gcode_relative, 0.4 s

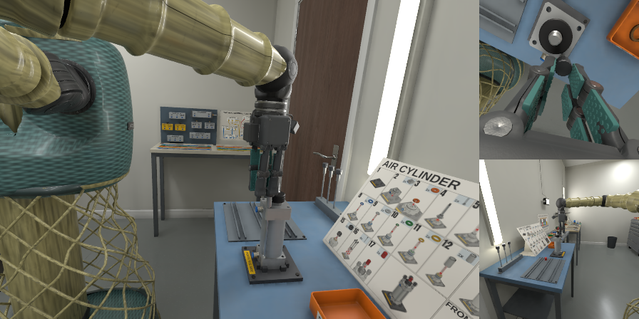R 597 -430 222, 0 0 -100, 20 -98 0, 20. Base. Camera 471 -862 376, 16 96 -22, 99 -15 6

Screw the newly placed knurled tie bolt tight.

G91 G1 X3.0 Y12.5 Z-0.1 A-0.1 B0.0 C-42.4 S11.9
